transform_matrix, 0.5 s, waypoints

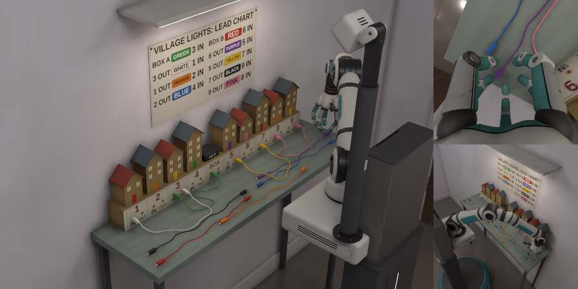R 479 -510 920, 0 12 -99, 96 -26 -3, 50, tips 0 -33 146, 32 -10 147, 20 27 146, -20 27 147, -32 -10 147. Base. Camera -800 1597 2229, 58 -64 -50, -74 -67 1
matrix: 0.263 0.965 0.002 0.479 0.957 -0.261 0.123 -0.510 0.119 -0.031 -0.992 0.920; gripper: 0.050; thumb: 0.000 -0.033 0.146; index: 0.032 -0.010 0.147; middle: 0.020 0.027 0.146; ring: -0.020 0.027 0.147; little: -0.032 -0.010 0.147
base: 0.000 0.000 0.000

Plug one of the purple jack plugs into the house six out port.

matrix: 0.297 0.955 0.002 0.478 0.948 -0.295 0.120 -0.521 0.115 -0.034 -0.993 0.918; gripper: 0.051; middle: 0.019 0.026 0.146
